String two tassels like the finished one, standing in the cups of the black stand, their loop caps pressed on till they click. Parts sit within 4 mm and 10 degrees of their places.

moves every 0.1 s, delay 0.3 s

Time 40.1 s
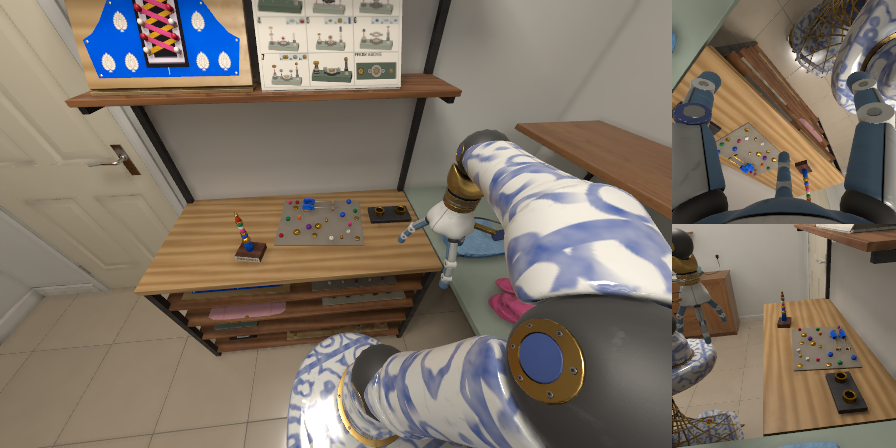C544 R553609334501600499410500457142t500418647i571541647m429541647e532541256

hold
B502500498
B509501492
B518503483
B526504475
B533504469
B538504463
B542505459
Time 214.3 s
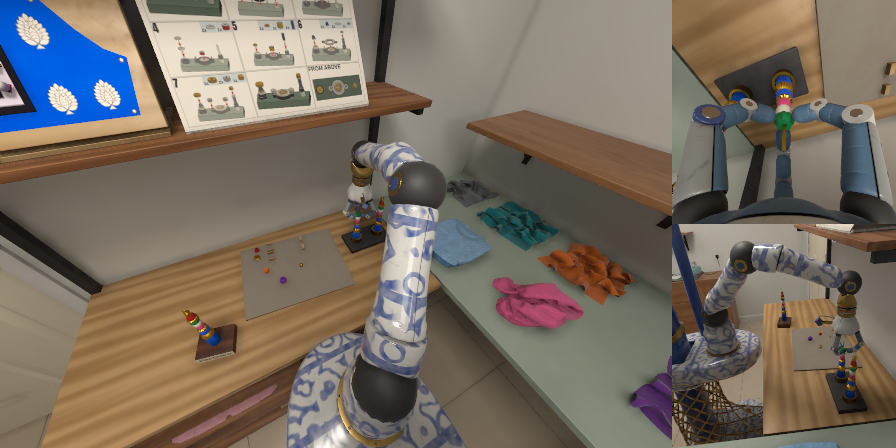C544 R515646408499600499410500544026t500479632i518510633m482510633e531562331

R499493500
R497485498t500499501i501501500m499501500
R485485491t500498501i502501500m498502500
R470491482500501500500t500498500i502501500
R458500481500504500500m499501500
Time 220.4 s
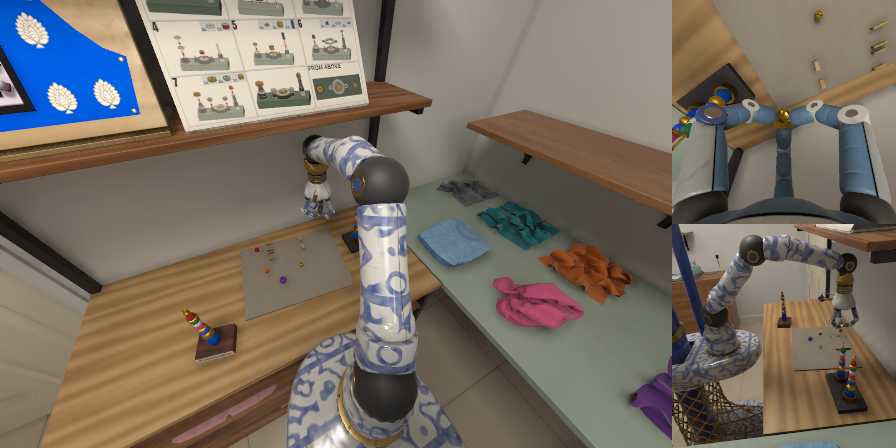C544 R488636404499600500417499556015t500482632i513507631m488507631e516559330

R543496512500494500500
R540499511500494500500
R532500508500495499500
R522501505500497499500
R511501503
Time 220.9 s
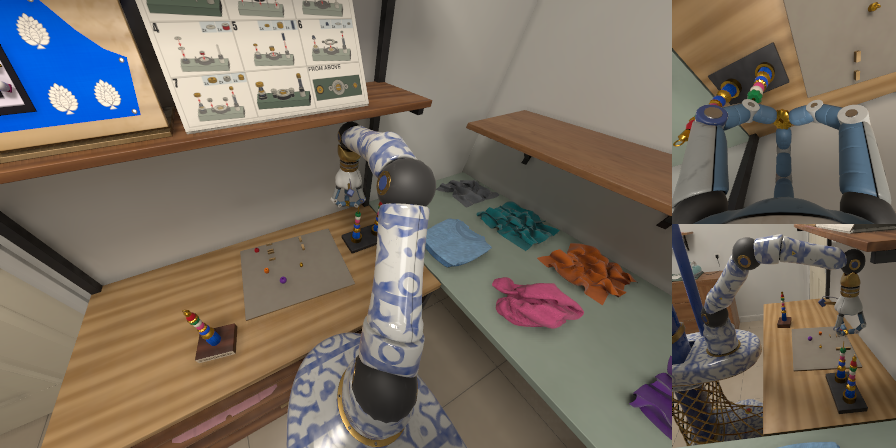C544 R509633410499600500412499547015t500482632i513507631m488507631e527561331

Rt500510492i491492494m509493494
hold
hold
hold
R500499498
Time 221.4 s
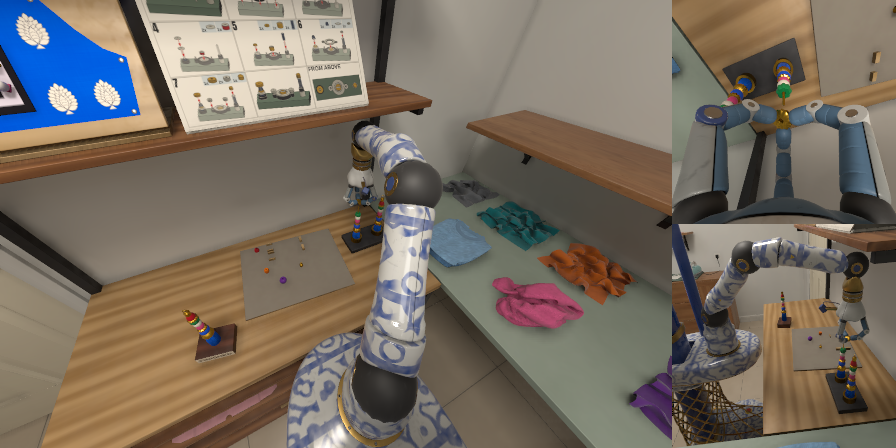C544 R515633412499600500411500545015t500482632i513507631m487506631e529562332

R500500496
R500500495
R500500495t500511491i492491494
R500500495
R501500496
R501502497
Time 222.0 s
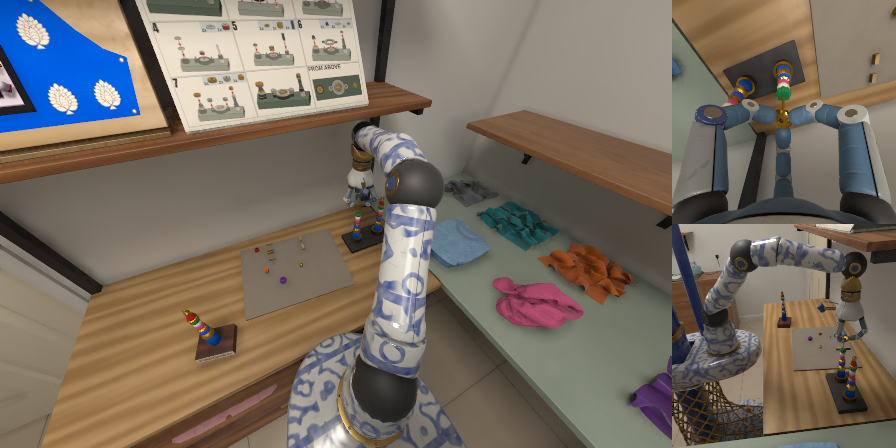C544 R515633410500600500411500545015t500482632i513506631m487506631e529560330

R500504499
R500505500
R500505500
R499504500
R499504500
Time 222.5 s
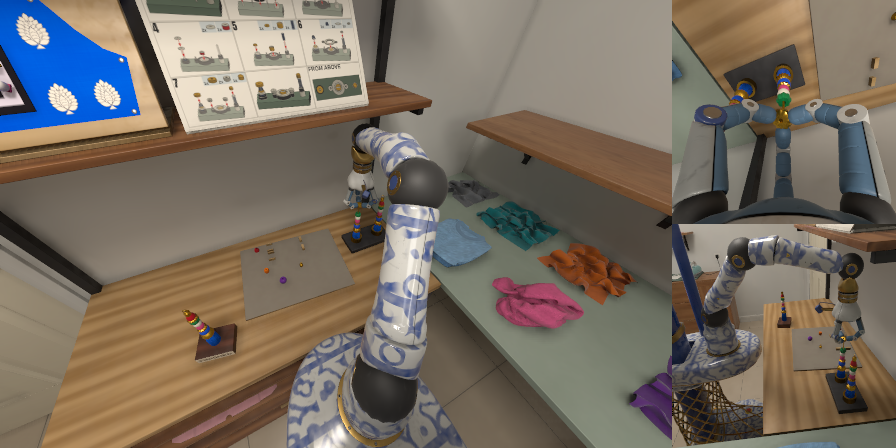C544 R515634408499600500411500545015t500482632i514506631m488506631e529560329

hold
hold
R500500500i492492495m508494495
hold
hold
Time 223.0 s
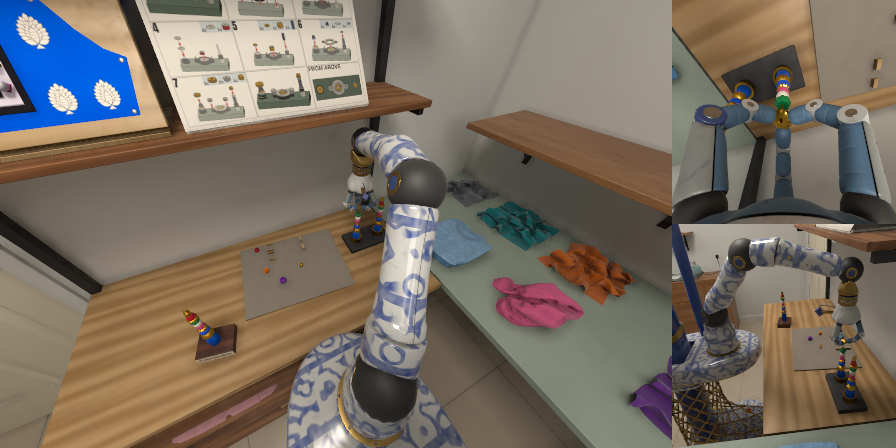C544 R515636408499600500411500545015t500482632i514506631m488506631e529560330

hold
hold
Rt500511491i494493495m506495496
Rt500509492i496494497m503496498
R500502500t500507494i498496498m501497499
